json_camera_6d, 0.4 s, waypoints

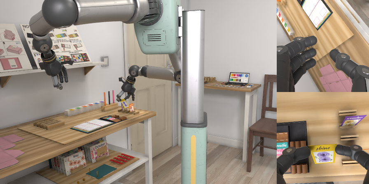R -107 56 1802, -36 81 46, 62 -16 77, 38, tips 0 -29 129, 23 92 138, 0 27 130, -23 91 138. L -362 -41 1245, 10 66 74, 7 74 -67, 22, tips 0 21 145, 23 -19 146, 0 -19 146, -23 -19 147. Base. Camera 1300, -3 -98 -19
{"right": {"position": [-0.107, 0.056, 1.802], "rotation": [-0.699, -0.560, 0.445, 0.617, -0.159, 0.771], "gripper": 0.038, "thumb": [0.000, -0.029, 0.129], "index": [0.023, 0.092, 0.138], "middle": [0.000, 0.027, 0.130], "ring": [-0.023, 0.091, 0.138]}, "left": {"position": [-0.362, -0.041, 1.245], "rotation": [0.993, -0.115, -0.027, 0.068, 0.739, -0.671], "gripper": 0.022, "thumb": [0.000, 0.021, 0.145], "index": [0.023, -0.019, 0.146], "middle": [0.000, -0.019, 0.146], "ring": [-0.023, -0.019, 0.147]}, "base": [0.000, 0.000, 0.000]}

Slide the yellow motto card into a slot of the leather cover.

{"right": {"position": [-0.162, 0.086, 1.784], "rotation": [-0.775, -0.289, 0.563, 0.618, -0.160, 0.769], "gripper": 0.023, "thumb": [0.000, -0.026, 0.127], "index": [0.023, 0.090, 0.139], "middle": [0.000, 0.024, 0.129], "ring": [-0.023, 0.090, 0.139]}, "left": {"position": [-0.363, -0.041, 1.245], "rotation": [0.993, -0.116, -0.027, 0.068, 0.738, -0.671], "gripper": 0.023, "thumb": [0.000, 0.021, 0.145], "index": [0.023, -0.019, 0.146], "middle": [0.000, -0.019, 0.146], "ring": [-0.023, -0.019, 0.147]}, "base": [0.000, 0.000, 0.000]}
